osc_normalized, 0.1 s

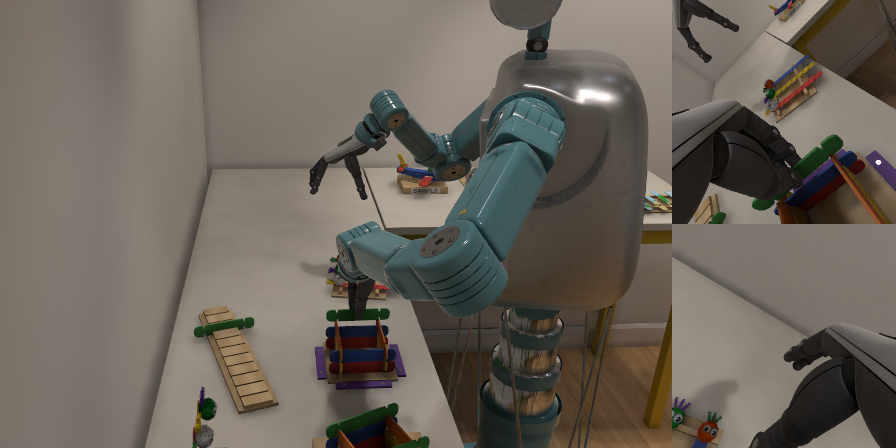R 456 -122 952, 0 0 -100, 100 0 0, 96, tips 15 -12 123, 21 106 124, 4 106 125. L 320 205 852, 3 -7 -100, -38 92 -7, 0, tips 15 -40 124, 24 -54 125, 6 -54 125. Base. Camera 56 1287 1508, 25 -88 -40, -96 -28 2

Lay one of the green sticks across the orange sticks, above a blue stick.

[0.000, 0.000, 0.000, 0.000, 0.000, 0.000, -1.00, 0.000, 0.000, 0.000, 0.000, 0.000, 0.000, 0.000, 0.000, 0.000, -0.001, 0.000, -0.020, 0.000, 0.000, 0.000, 1.00, 0.000, 0.000, 0.000, 0.000, 0.000, 0.000, 0.000, 0.000, 0.000, 0.000, 0.000, 0.000]
